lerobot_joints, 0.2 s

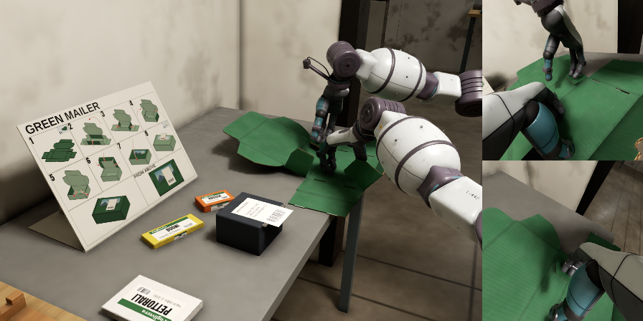R joints 85 12 -46 71 34 -108 125, 886 -36 73, 11 48 -87, 7 -88 -47, 78, tips 21 9 153, 29 107 154, 6 107 155. L joints 72 36 -53 102 42 -65 38, 773 59 25, -2 -18 -98, -96 29 -4, 64, tips 22 -16 153, 30 -100 155, 6 -101 154. Torso joints 431. Base. Camera 482 1243 596, 42 -80 -42, -88 -47 0
{"right_j1.pos": 85.4, "right_j2.pos": 12.2, "right_j3.pos": -45.6, "right_j4.pos": 71.5, "right_j5.pos": 34.2, "right_j6.pos": -107.6, "right_j7.pos": 124.9, "right_grip.pos": 65, "right_thumb_x.pos": 21.4, "right_thumb_y.pos": 9.0, "right_thumb_z.pos": 153.1, "right_index_x.pos": 29.3, "right_index_y.pos": 107.3, "right_index_z.pos": 154.3, "right_middle_x.pos": 6.1, "right_middle_y.pos": 107.0, "right_middle_z.pos": 154.6, "left_j1.pos": 72.5, "left_j2.pos": 35.9, "left_j3.pos": -52.8, "left_j4.pos": 102.0, "left_j5.pos": 41.5, "left_j6.pos": -64.6, "left_j7.pos": 38.4, "left_grip.pos": 54, "left_thumb_x.pos": 21.7, "left_thumb_y.pos": -15.5, "left_thumb_z.pos": 153.2, "left_index_x.pos": 30.1, "left_index_y.pos": -100.0, "left_index_z.pos": 154.9, "left_middle_x.pos": 6.0, "left_middle_y.pos": -100.9, "left_middle_z.pos": 154.5, "t1.pos": 431.4, "forward.pos": 0.0, "left.pos": 0.0, "turn_left.pos": 0.0}

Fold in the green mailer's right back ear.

{"right_j1.pos": 84.4, "right_j2.pos": 14.9, "right_j3.pos": -41.4, "right_j4.pos": 75.3, "right_j5.pos": 37.9, "right_j6.pos": -108.4, "right_j7.pos": 123.4, "right_grip.pos": 82, "right_thumb_x.pos": 21.4, "right_thumb_y.pos": -1.3, "right_thumb_z.pos": 153.1, "right_index_x.pos": 29.8, "right_index_y.pos": 122.1, "right_index_z.pos": 154.3, "right_middle_x.pos": 6.1, "right_middle_y.pos": 117.3, "right_middle_z.pos": 154.6, "left_j1.pos": 71.7, "left_j2.pos": 35.7, "left_j3.pos": -53.1, "left_j4.pos": 100.9, "left_j5.pos": 41.4, "left_j6.pos": -63.3, "left_j7.pos": 38.0, "left_grip.pos": 59, "left_thumb_x.pos": 20.4, "left_thumb_y.pos": -14.2, "left_thumb_z.pos": 153.1, "left_index_x.pos": 30.3, "left_index_y.pos": -100.6, "left_index_z.pos": 155.0, "left_middle_x.pos": 5.5, "left_middle_y.pos": -107.9, "left_middle_z.pos": 156.5, "t1.pos": 430.7, "forward.pos": 0.0, "left.pos": 0.0, "turn_left.pos": 0.0}
